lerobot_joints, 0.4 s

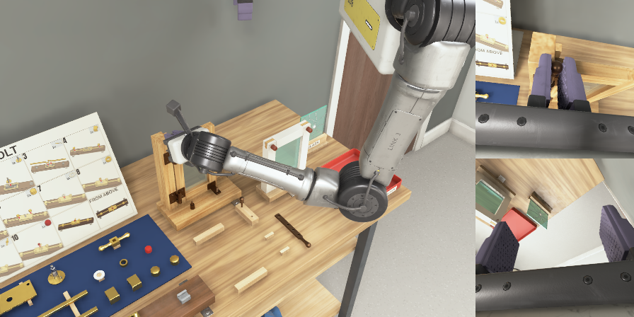R joints 129 -19 140 144 92 41 72, 297 -342 438, 0 0 -100, 0 -100 0, 94. L joints 8 4 -17 99 54 -56 129, 509 19 271, 47 -79 -39, -86 -51 -1, 12. Torso joints 650. Camera 461 921 977, -9 -75 -65, -99 12 0
{"right_j1.pos": 128.9, "right_j2.pos": -19.4, "right_j3.pos": 140.0, "right_j4.pos": 143.7, "right_j5.pos": 91.8, "right_j6.pos": 41.3, "right_j7.pos": 71.7, "right_grip.pos": 100, "left_j1.pos": 7.9, "left_j2.pos": 4.3, "left_j3.pos": -17.1, "left_j4.pos": 99.3, "left_j5.pos": 53.7, "left_j6.pos": -55.6, "left_j7.pos": 129.2, "left_grip.pos": 12, "t1.pos": 650.3}

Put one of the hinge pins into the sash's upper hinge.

{"right_j1.pos": 128.9, "right_j2.pos": -19.4, "right_j3.pos": 140.0, "right_j4.pos": 143.7, "right_j5.pos": 91.8, "right_j6.pos": 41.3, "right_j7.pos": 71.7, "right_grip.pos": 100, "left_j1.pos": 7.6, "left_j2.pos": 4.4, "left_j3.pos": -17.1, "left_j4.pos": 98.5, "left_j5.pos": 54.2, "left_j6.pos": -55.0, "left_j7.pos": 128.2, "left_grip.pos": 10, "t1.pos": 650.3}
